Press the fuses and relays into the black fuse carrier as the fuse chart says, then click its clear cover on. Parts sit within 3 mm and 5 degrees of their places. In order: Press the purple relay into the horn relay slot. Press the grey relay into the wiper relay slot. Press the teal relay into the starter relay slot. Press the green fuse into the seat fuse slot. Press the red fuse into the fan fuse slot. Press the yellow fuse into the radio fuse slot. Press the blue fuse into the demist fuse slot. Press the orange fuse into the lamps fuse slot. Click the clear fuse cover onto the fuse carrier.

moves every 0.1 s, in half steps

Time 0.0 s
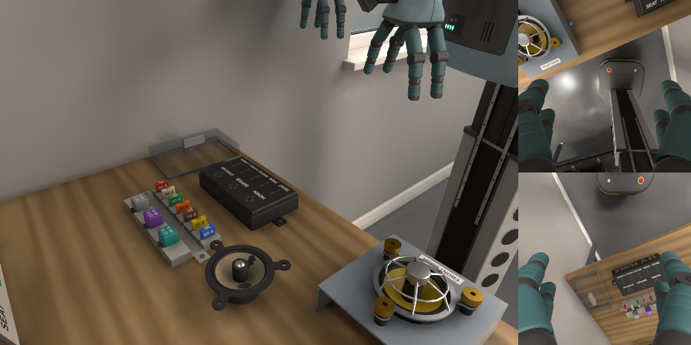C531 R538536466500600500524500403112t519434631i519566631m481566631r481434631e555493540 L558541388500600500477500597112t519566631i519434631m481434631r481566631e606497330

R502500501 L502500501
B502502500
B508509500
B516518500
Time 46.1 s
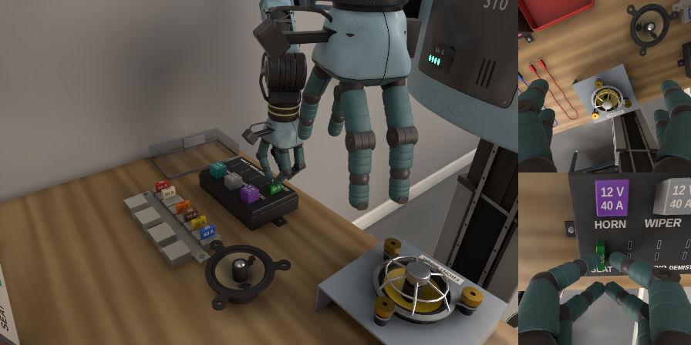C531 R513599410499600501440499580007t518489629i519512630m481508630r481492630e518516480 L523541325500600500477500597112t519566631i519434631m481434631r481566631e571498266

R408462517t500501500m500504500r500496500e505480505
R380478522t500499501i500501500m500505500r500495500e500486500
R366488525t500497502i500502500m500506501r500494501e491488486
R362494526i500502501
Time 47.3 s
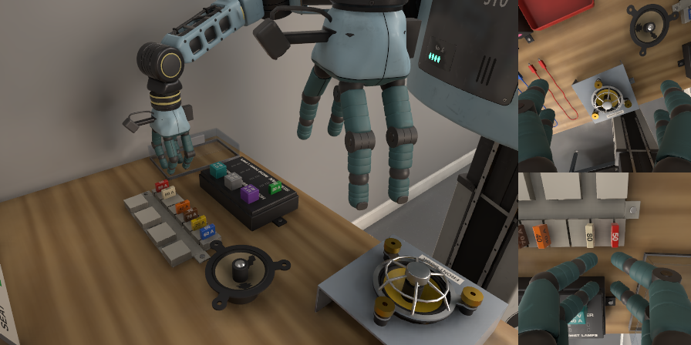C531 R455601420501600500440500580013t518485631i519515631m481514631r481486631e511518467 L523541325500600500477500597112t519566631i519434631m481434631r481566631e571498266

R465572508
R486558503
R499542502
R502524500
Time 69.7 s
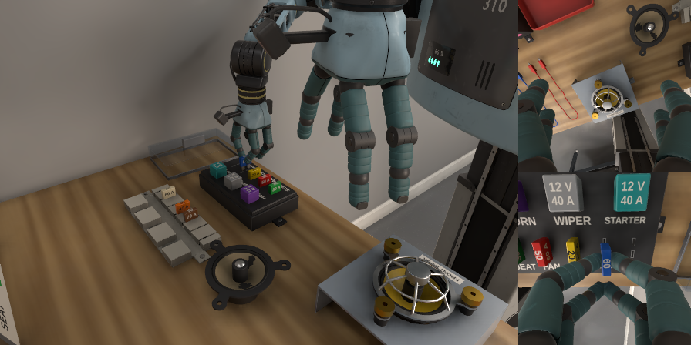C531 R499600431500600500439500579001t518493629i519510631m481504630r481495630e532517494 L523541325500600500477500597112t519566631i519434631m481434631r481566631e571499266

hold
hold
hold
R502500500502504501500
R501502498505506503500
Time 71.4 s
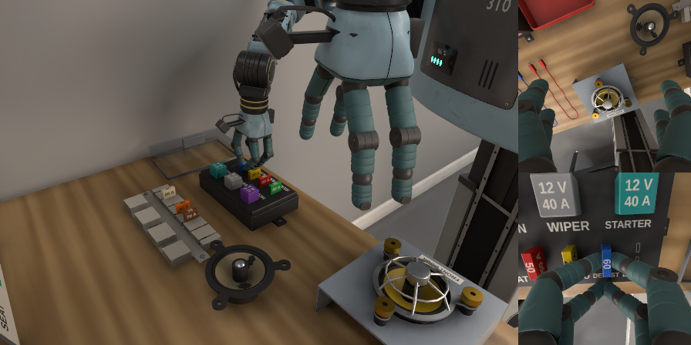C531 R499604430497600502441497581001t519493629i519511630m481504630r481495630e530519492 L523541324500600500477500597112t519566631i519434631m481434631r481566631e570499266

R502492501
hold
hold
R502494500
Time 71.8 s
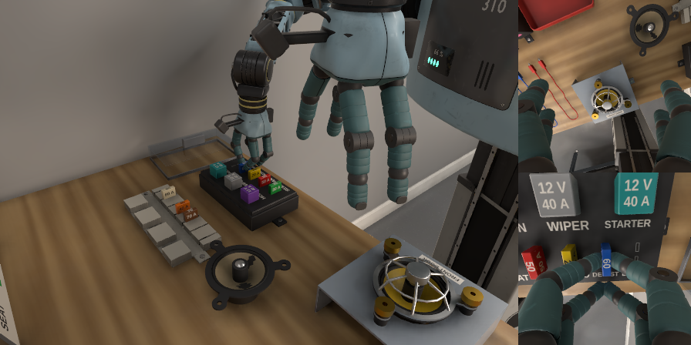C531 R499604430498600502441497581001t519493629i519510630m481504630r481495630e530519493 L523541325500600500477500597112t519566631i519434631m481434631r481566631e571499266

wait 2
R502496500t500518490i500470482m500473481r500527482
R502498500t500501500i500501500m500499500r500499500
R502502500t500498500i500502500m500502500r500498500
Rt500497500i500503500m500504500r500497500
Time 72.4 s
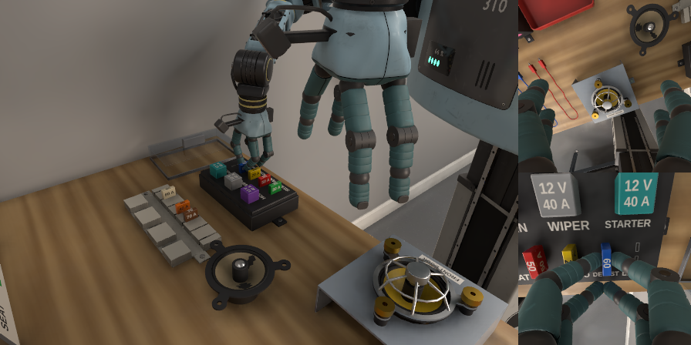C531 R499604430498600502441497581006t519491630i519513631m481506630r481492631e530519492 L523541325500600500477500597112t519566631i519434631m481434631r481566631e571499266

R502494500
R500482500e499490502
R492460492e497482497
R481446480i500499500
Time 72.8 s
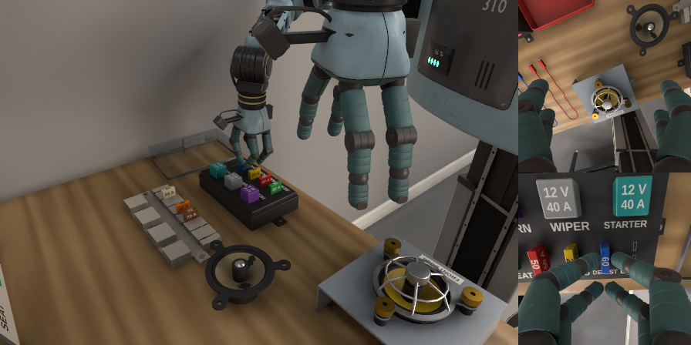C531 R498601430498600502441497581009t519489629i519514631m481508630r481491630e530518493 L523541325500600500477500597112t519566631i519434631m481434631r481566631e571499266

R455450455
R429464432t500499500m500505500r500496500
R408480414498498499500t500498501i500501500m500506501r500495501
R400490404t500497501
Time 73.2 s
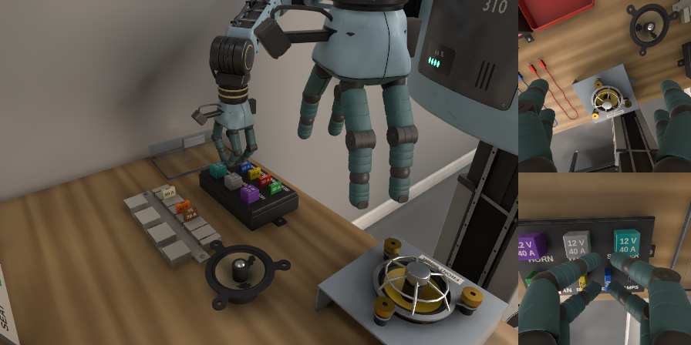C531 R487596420499600502441498581010t519488630i519514631m481512630r481488631e522515485 L523541325500600499477500597112t519566631i519434631m481434631r481566631e571499266

R397496401t500497501e425500390
R400506404t500498501r500498500e432504382
R410528414498498500500m500501500
R426554427m500501500
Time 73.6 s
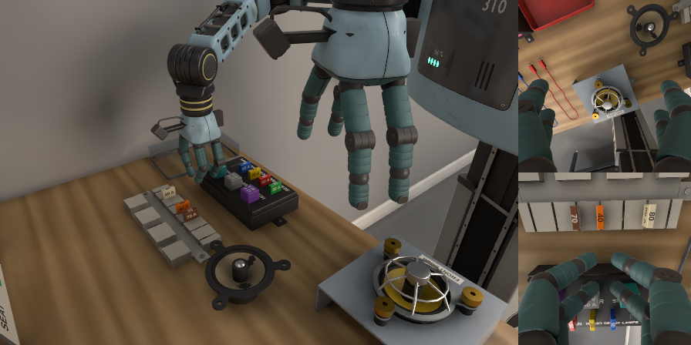C531 R473597407500600501440499580013t519486631i519515631m481514631r481486631e512516468 L523541325500600499477501597112t519566631i519434631m481434631r481566631e571499266

R449570450496498501500
R473572473
R490560492
R500544500
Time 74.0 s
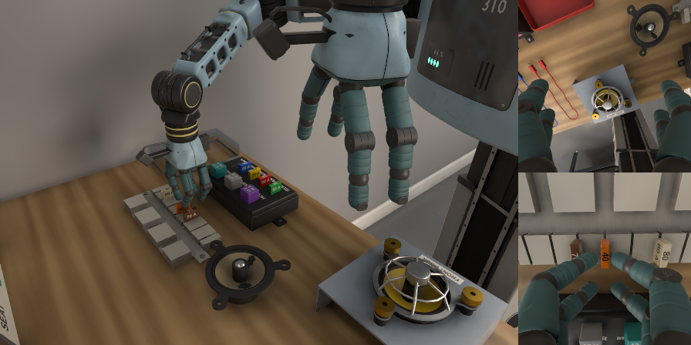C531 R467608401501600500440500580013t519485631i519515631m481514631r481485631e508522459 L523541324500600500477500597112t519566631i519434631m481434631r481566631e571499266

R502526501
hold
hold
hold
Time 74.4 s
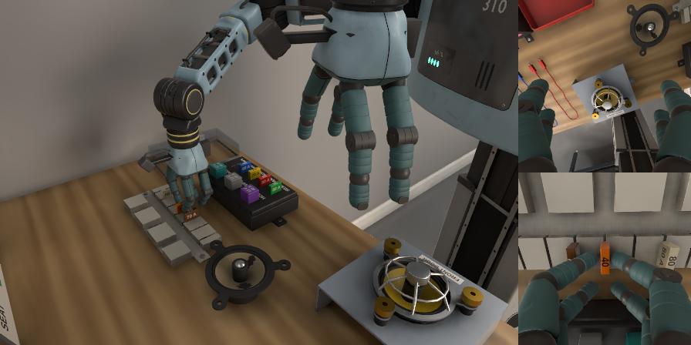C531 R467610401500600500440500580013t519485631i519515631m481514631r481485631e508523458 L523541324500600500477500597112t519566631i519434631m481434631r481566631e571499266

hold
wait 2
Rt500505500i500495500m500495500r500504500
hold
Rt500505500r500504500
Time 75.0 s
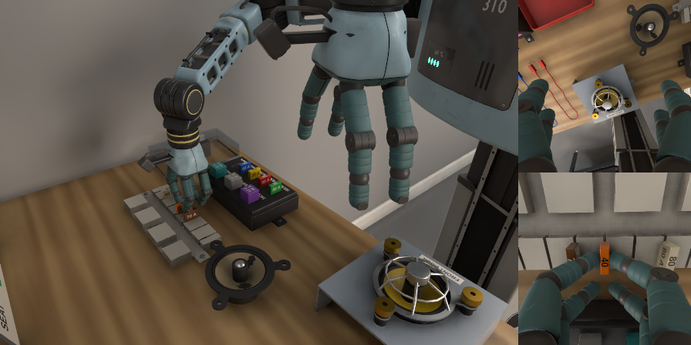C531 R467610401500600500440500580007t519489631i519512631m481511631r481488631e508523458 L523541325500600500477500597112t519566631i519434631m481434631r481566631e571499266

Rt500501500i500499500m500495500r500505500
Rm500495500
Ri500500499m500495500r500504500
Rm500496500r500505500
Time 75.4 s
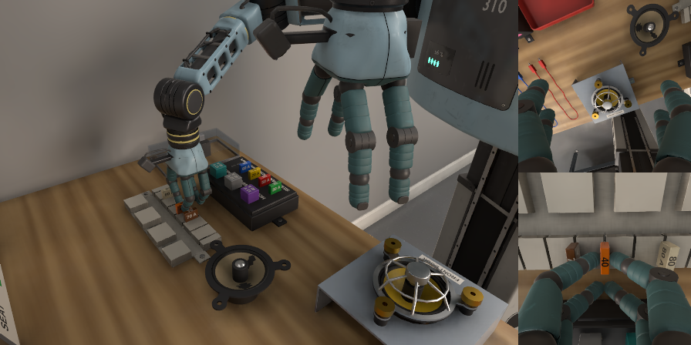C531 R467610401500600500440500580007t519489631i519512631m481506631r481492631e508523458 L523541325500600500477500597112t519566631i519434631m481434631r481566631e571499266

Rt500508497i500487495m500490495r500511495
Rt500522488i500467480m500470479r500530480
Rt500533477i500454461m500458459r500542460
Rt500535473i500454455m500456453r500544454
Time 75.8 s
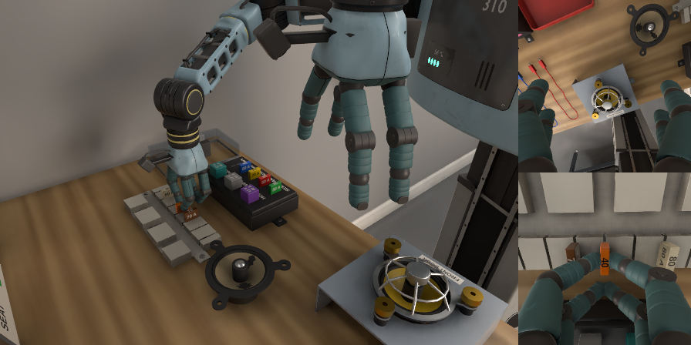C531 R467610401500600500440500580002t519492630i519509630m481504630r481495630e508524458 L523541325500600500477500597112t519566631i519434631m481434631r481566631e571499266

Ri500454455
R502496501t500533475m500457454
R502488501
R502474501
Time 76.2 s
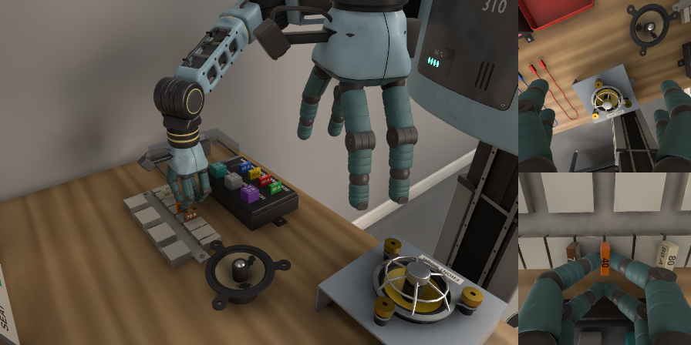C531 R467609401500600500440500580001t519492630i519509630m481504630r481495630e508523458 L523541325500600500477500597112t519566631i519434631m481434631r481566631e571499266

R505452505
R511432514
R527418537e516454552 Le498502500
R545412560
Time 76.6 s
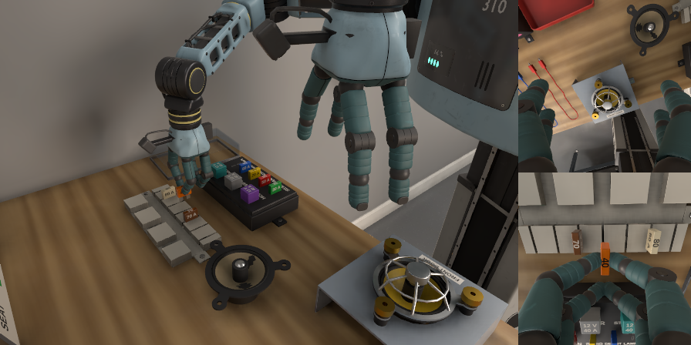C531 R469600404499600500439500580001t519492630i519509630m481504630r481495630e509519462 L523541324500600500477500597112t519566631i519434631m481434631r481566631e571499266

R563428586
R575450604
R584472614
R587486618
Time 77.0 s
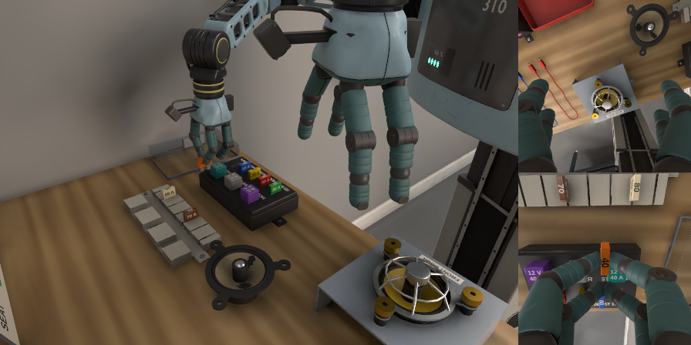C531 R480592419499600499439500580001t519492630i519509630m481504630r481495630e518514479 L523541325500600500477500597112t519566631i519434631m481434631r481566631e571499266

R589498619
R585508612501498498500
R568526589
R547542561
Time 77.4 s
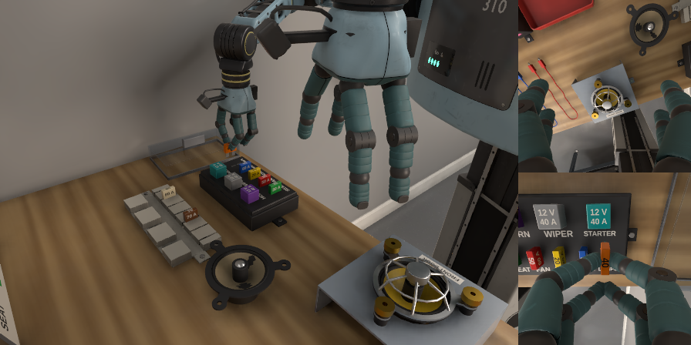C531 R491593435499600499439500579001t519492630i519509630m481504630r481495630e533516495 L523541325500600500477500597112t519566631i519434631m481434631r481566631e571499266

R526546533
R513540513
R505526505
hold
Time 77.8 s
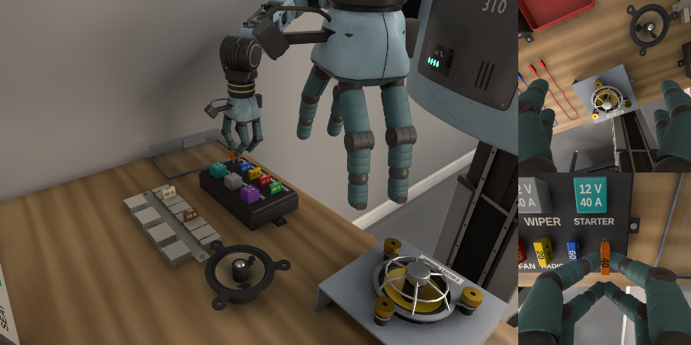C531 R493599438500600500439500579001t519492630i519509630m481504630r481495630e535518497 L523541325500600500477500597112t519566631i519434631m481434631r481566631e570499266

hold
hold
hold
hold
R501502498
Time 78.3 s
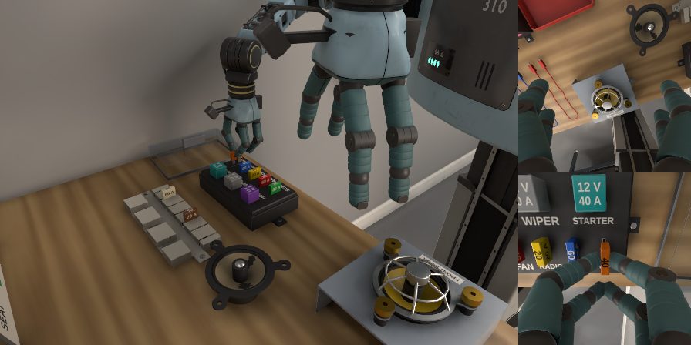C531 R493600438500600500439500579001t519492630i519509630m481504630r481495630e535518496 L523541325500600500477500597112t519566631i519434631m481434631r481566631e571499266

R501504498500498500500
R501506498e491494496
R501510498
R502514500
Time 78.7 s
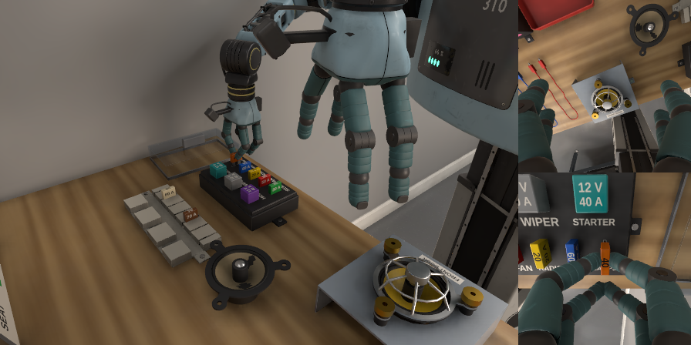C531 R493601438500600500438500579001t519492630i519509630m481504630r481495630e535518496 L523541325500600500477500597112t519566631i519434631m481434631r481566631e571499266

R502520500
R504524499
R504528499
R504530501
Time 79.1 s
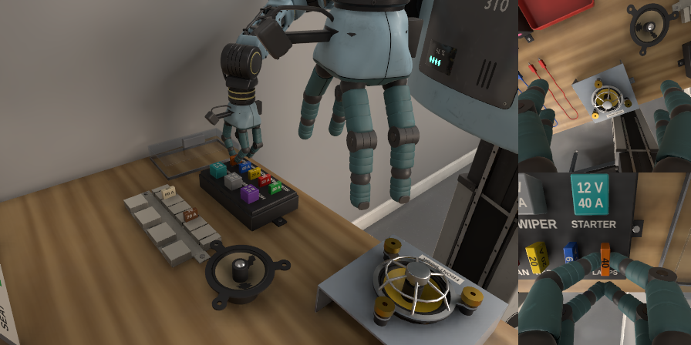C531 R493603437499600500438500579001t519492629i519510630m481504630r481495630e534518495 L523541325500600500477500597112t519566631i519434631m481434631r481566631e570499266

R502534501
hold
R502522501
R502510501
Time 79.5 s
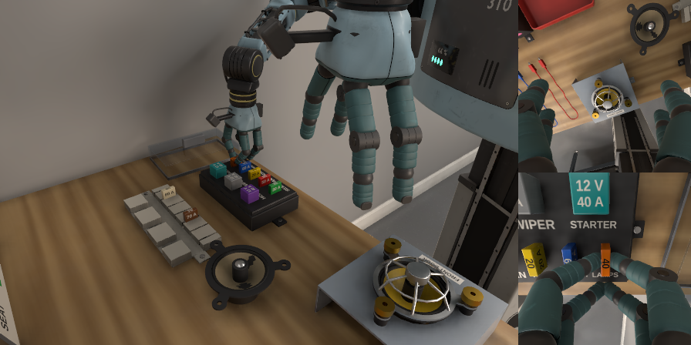C531 R493604437498600499438499579001t519493629i519510630m481504630r481495630e534518495 L523541324500600500477500597112t519566631i519434631m481434631r481566631e570499266

R502498501
R502494501
hold
hold
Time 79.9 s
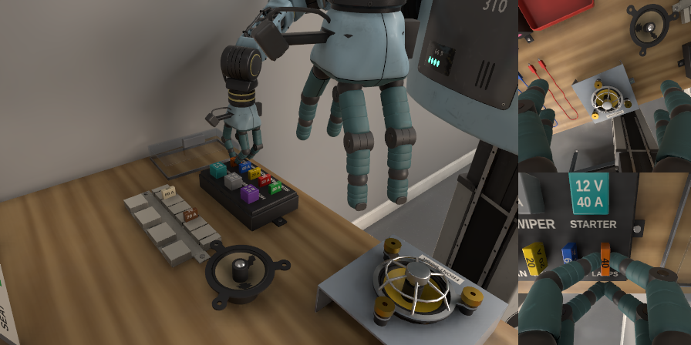C531 R493604438500600500438500578001t519492629i519510630m481504630r481495630e534519495 L522541325500600500477500597112t519566631i519434631m481434631r481566631e570499266

hold
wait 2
R502500500t500518489i500471482m500473481r500527481
R502502500t499500500i500501500m500499500r500499500
R502504500t500498500i500502500m500502500r500498500
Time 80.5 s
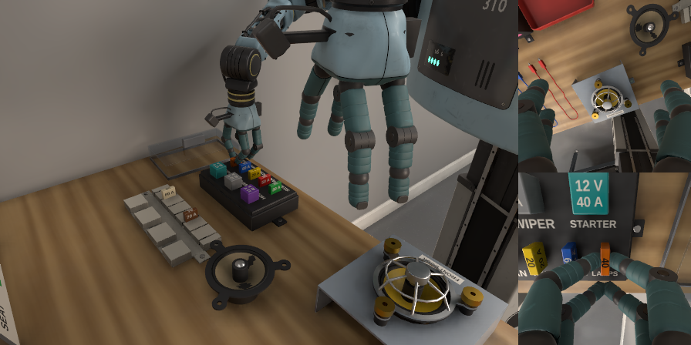C531 R493604438500600500438500578003t519491629i519510630m481505630r481494630e534518495 L523541325500600500477500597112t519566631i519434631m481434631r481566631e571499266

Rt500496500i500504500m500504500r500496500
R502496501t500489500i500510500m500514500r500488500
R502480501t500483501i500515500m500516500r500485500
R499454502t500489501i500511500m500514500
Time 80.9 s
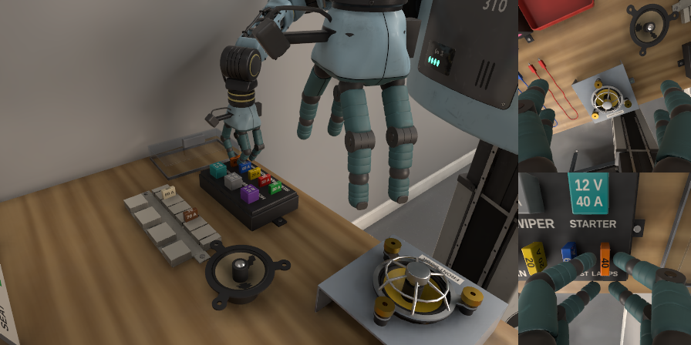C531 R493604438500600500438500579022t519481630i519519631m481515631r481484631e534518495 L523541325500600500477500597112t519566631i519434631m481434631r481566631e571499266

R492432508i500505500m500509500r500492500
R467424524t500499501
R437428547500502500500
R411450568500504500500
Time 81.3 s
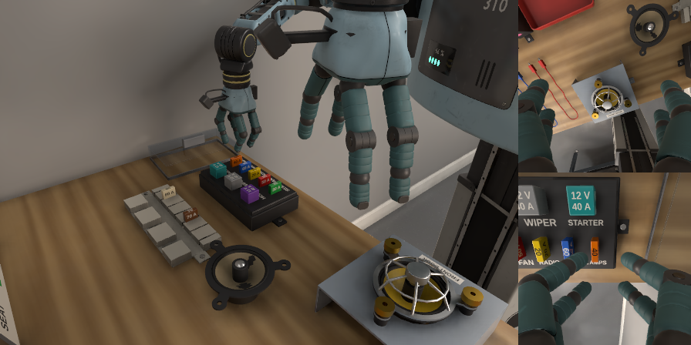C531 R489593441500600500438500579033t519475631i519525630m481524631r481477631e536517497 L523541325500600500477500597112t519566631i519434631m481434631r481566631e571499266

R394470582500506500500
R387488588502506500500i500500501e472488478
R385496588502506501500
R397506579502506501500
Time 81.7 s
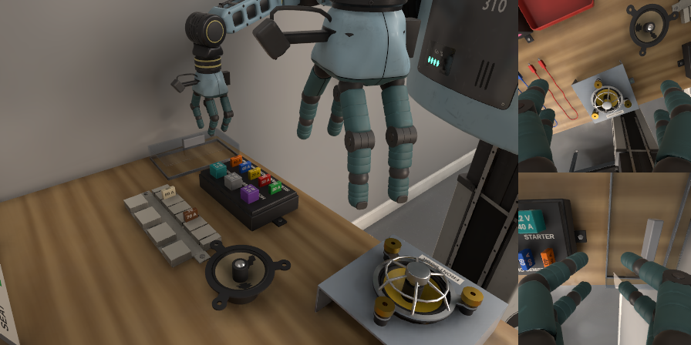C531 R472590453501600499441501580033t519475631i519525631m481524631r481477631e533515495 L523541325500600500477500597112t519566631i519434631m481434631r481566631e571499266

R417516566500506502500
R445528546500506502500
R467534526501506504500
R486528511
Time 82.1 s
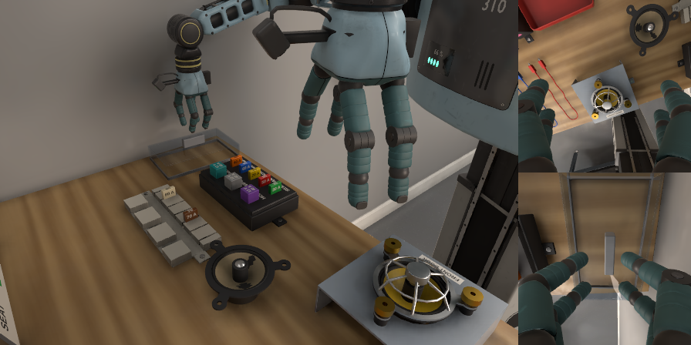C531 R461593462501600499443501582033t519476631i519525631m481524631r481477631e529516491 L523541325500600500477500597112t519566631i519434631m481434631r481566631e571499266

hold
hold
hold
hold
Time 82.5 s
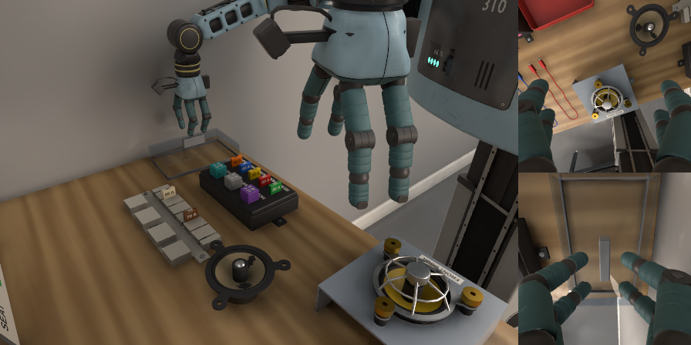C531 R460596462500600500444500583033t519476631i519525631m481524631r481477631e528517491 L523541325500600500477500597112t519566631i519434631m481434631r481566631e571499266

R500510500e490492490 Le500490498
R500520498
R500536498
R501546498
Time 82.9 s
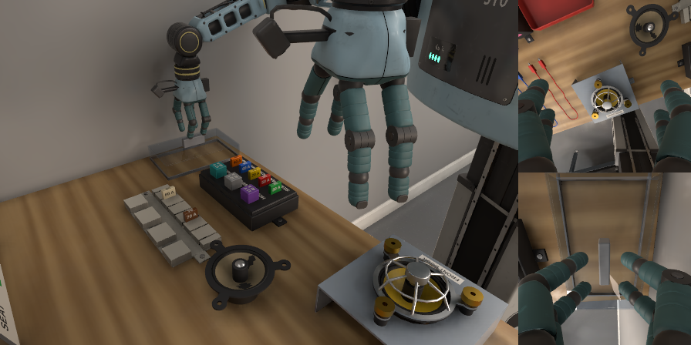C531 R460598462500600500444500583033t519476631i519525631m481524631r481477631e527516490 L523541325500600500477500597112t519566631i519434631m481434631r481566631e571498266

R501542498500502500500
R504532499
R504518499
hold
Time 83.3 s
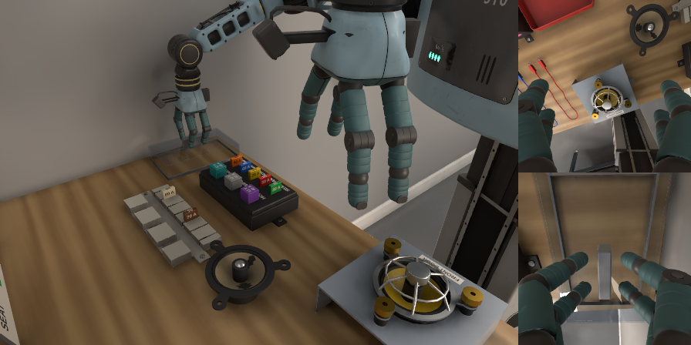C531 R460604462500600500445500583033t519476631i519525631m481524631r481477631e526518488 L523541325500600500477500597112t519566631i519434631m481434631r481566631e571498266

hold
hold
hold
Rt500505500i500494500m500496501r500504501
hold
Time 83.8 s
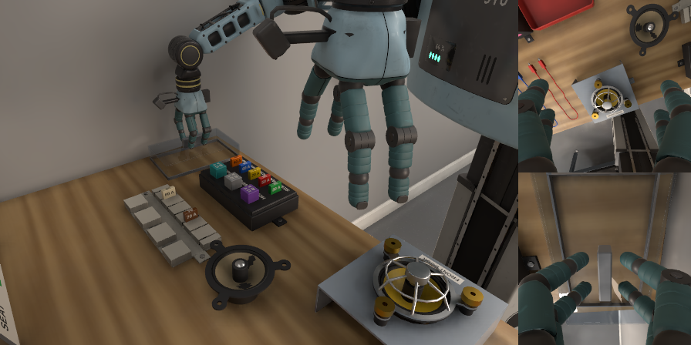C531 R460605462500600500445500583031t519476631i519524631m481523631r481477631e526518488 L523541325500600500477500597112t519566631i519434631m481434631r481566631e571498266

R502498500t500505500i500494500m500496500r500504500
Rt500505500i500494500m500494500r500506500
Rt500505500i500494500m500494500r500506500
Rt500505500i500494500
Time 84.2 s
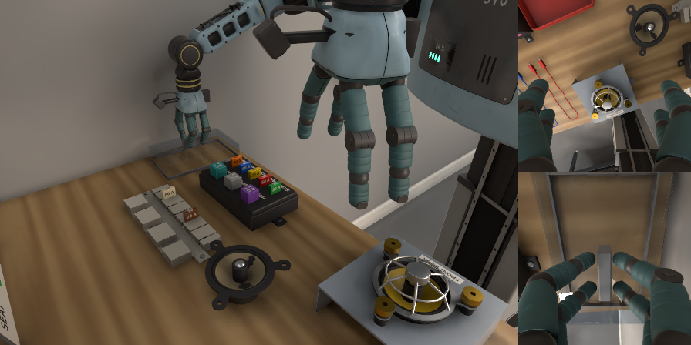C531 R460605462500600500445500583015t519484631i519515631m481517631r481484631e526518488 L523541325500600500477500597112t519566631i519434631m481434631r481566631e571498266

Rt500505500i500494500m500494500r500506500
Rt500505500i500494500m500494500r500506500
Rt500501500i500499500m500494500r500506500
Rt500508497i500486494m500488495r500512495
Rt500522487i500466478m500467479r500532479
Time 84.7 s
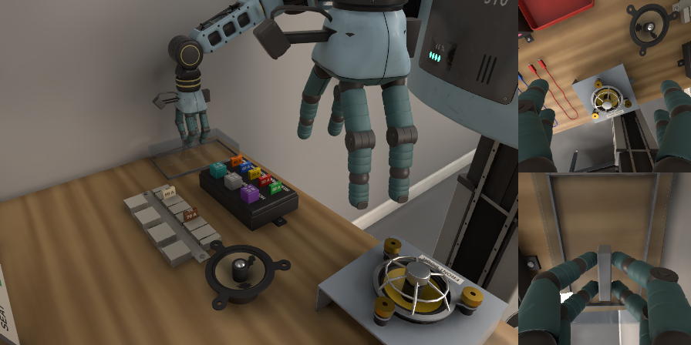C531 R460604462500600500445500583010t519487632i519513632m481513632r481487632e526518488 L523541325500600500477500597112t519566631i519434631m481434631r481566631e571498266

Rt500533476i500453458m500454459r500546459
R502492500t500535474i500452453m500453454r500547454
R502482500
R504464499t500533476
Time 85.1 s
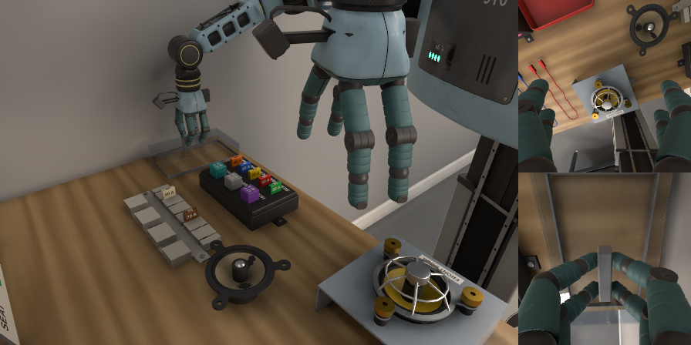C531 R460604462500600500445500583006t519489630i519512631m481512631r481489631e526518488 L523541325500600500477500597112t519566631i519434631m481434631r481566631e571498266

R504446499r500546455
R506430492
R515418484
R524416470500492500500
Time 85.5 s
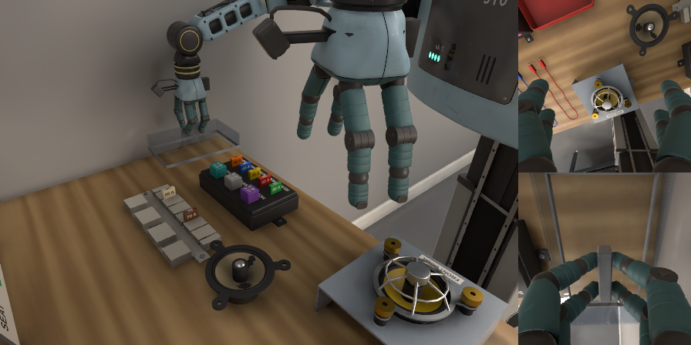C531 R461595462500600500445500583006t519489630i519512631m481512631r481489631e528515491 L523541325500600500477500597112t519566631i519434631m481434631r481566631e571498266

R539422454500476500500
R548438442500462500500
R554456432502454500500e507482504
R558472429501450498500
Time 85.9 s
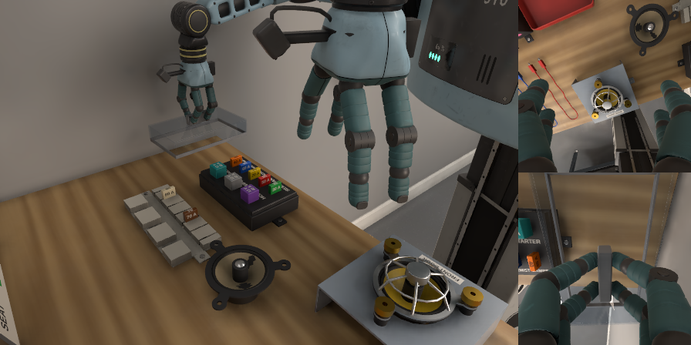C531 R466585454499600500433499574006t519489630i519512631m481512631r481489631e531513493 L523541325500600500477500597112t519566631i519434631m481434631r481566631e571498266

R559486427500450498500
R560492429500448498500
R558496431500448498500
R555498436500448500500
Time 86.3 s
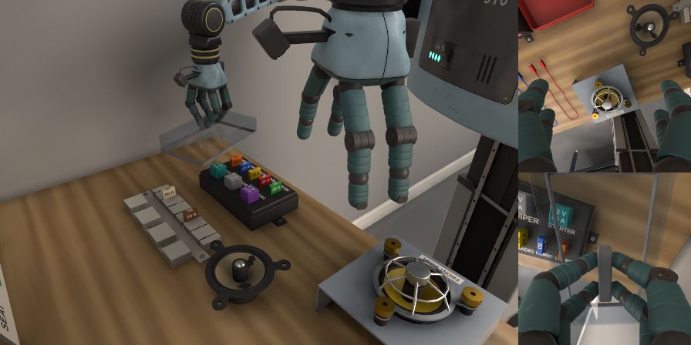C531 R474583445500600500417499556006t519489630i519512631m481512631r481489631e531512493 L523541325500600500477500597112t519566631i519434631m481434631r481566631e571498266

R552498439500450500500
R548498442498450500500
R547498444500450498500t499533477
R544498449500448498500
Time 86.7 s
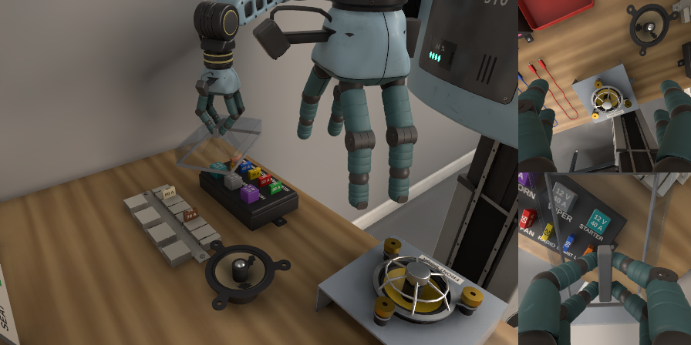C531 R482583434499600500404499529006t519489630i519512631m481512631r481489631e530512492 L523541325500600500477500597112t519566631i519434631m481434631r481566631e571498266

R542498451500448498500
R539498454500448500500e484492485
R537498457500450500500
R534498461500450500500
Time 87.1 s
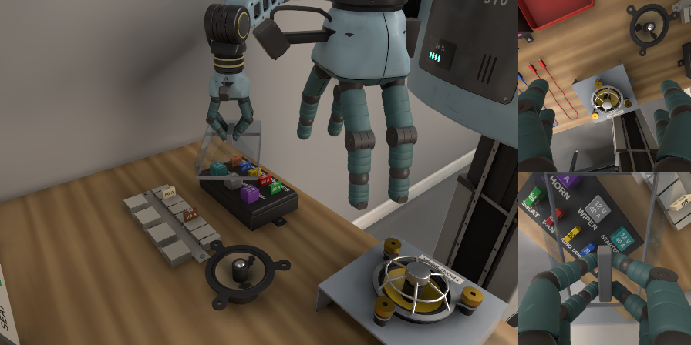C531 R488583427500600501400500502006t518489630i519511631m481512631r481489631e528511490 L523541325500600500477500597112t519566631i519434631m481434631r481566631e571498266

R533498464500450500500
R529500467500448498500
R526500469500448500500
R522502472500448500500
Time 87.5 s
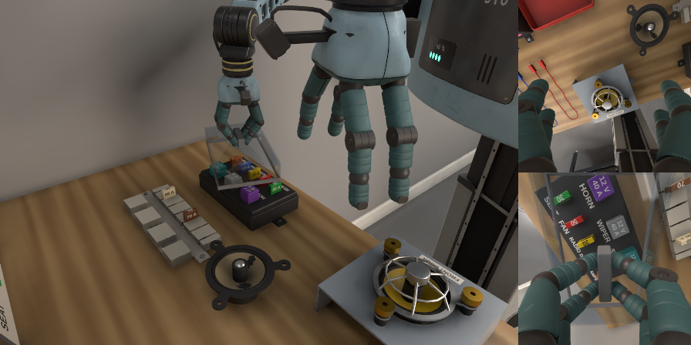C531 R492583422500600501403500475006t518489630i519511631m481512631r481489631e526511488 L523541325500600500477500597112t519566631i519434631m481434631r481566631e571498266

R521504477498450500500
R518506481500450498500
R515506484500450498500e489498488
R512506489500458500500e491496490
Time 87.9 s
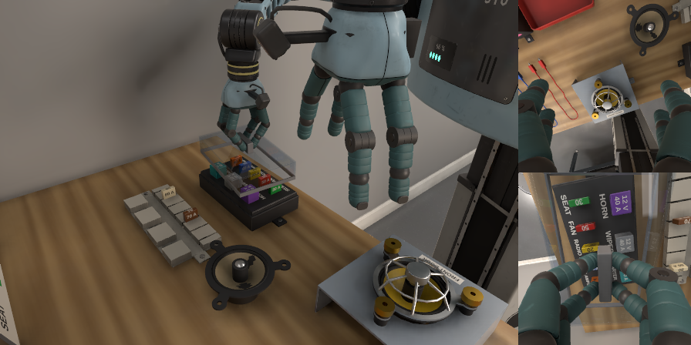C531 R495584418500600500414500450006t518489630i519511631m481512631r481489631e524511487 L523541325500600500477500597112t519566631i519434631m481434631r481566631e571498266

R509504494500472500500t500532478m500453453
hold
hold
R502498500
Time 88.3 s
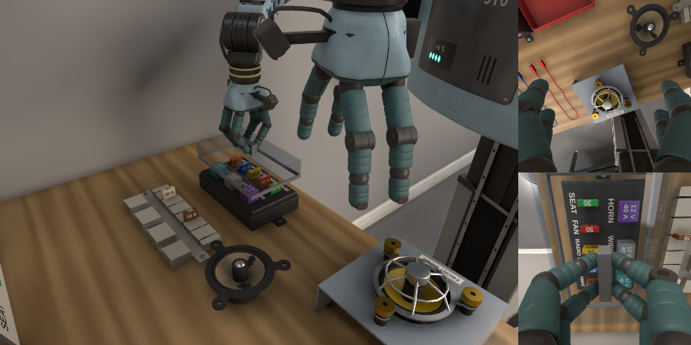C531 R496585417500600500420500440006t519489630i519511631m481512631r481489631e524510486 L523541325500600500477500597112t519566631i519434631m481434631r481566631e571498266

hold
hold
R502514500499500502500
R502530500
R502538500499500502500
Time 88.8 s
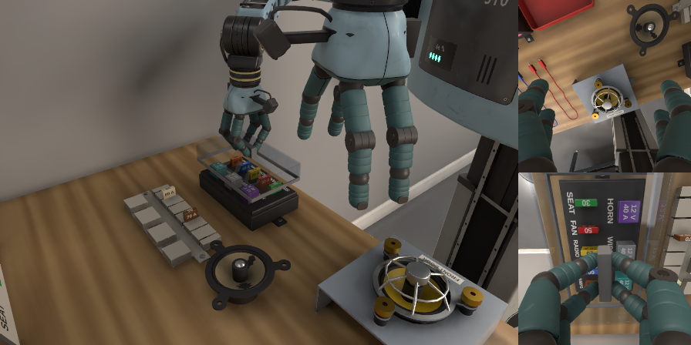C531 R496587417499600500420499439006t519489630i519511631m481512631r481489631e523511486 L523541325500600500477500597112t519566631i519434631m481434631r481566631e571498266

R502536500
R502528500
R502524500
R502520500
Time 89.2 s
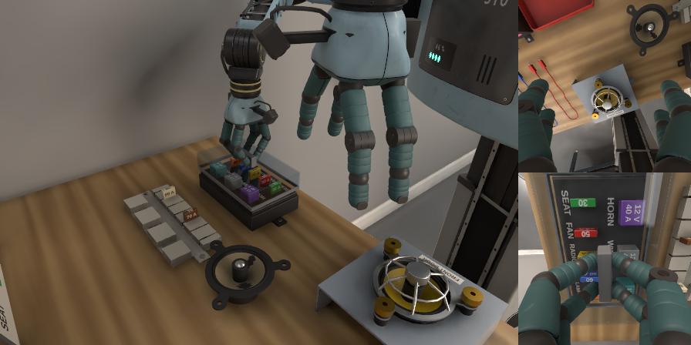C531 R496592417499600499420499439006t519489630i519511631m481512631r481489631e523513485 L523541325500600500477500597112t519566631i519434631m481434631r481566631e571498266

R502518501
R502518501
R502522501
R502524501
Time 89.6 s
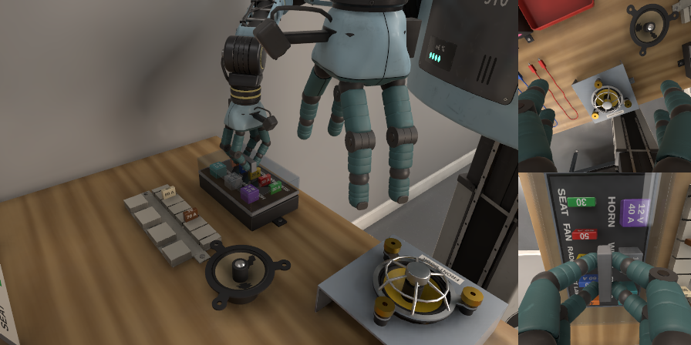C531 R496595417499600499420499439006t519489630i519511631m481512631r481489631e522514485 L523541325500600500477500597112t519566631i519434631m481434631r481566631e571498266

R502526500
R502530500
R502536500t500534476i500453454m500454455
R500536502
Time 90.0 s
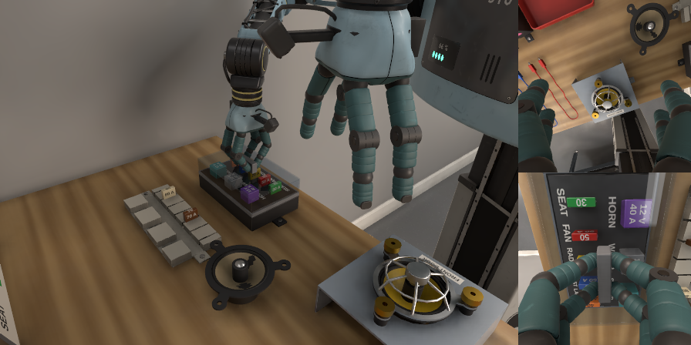C531 R496596417498600499420498440006t519489629i519511631m481511631r481489630e522515485 L523541325500600500477500597112t519566631i519434631m481434631r481566631e570498266

R500532500
R500512500
R500494500e500494498
R500490500e500490498
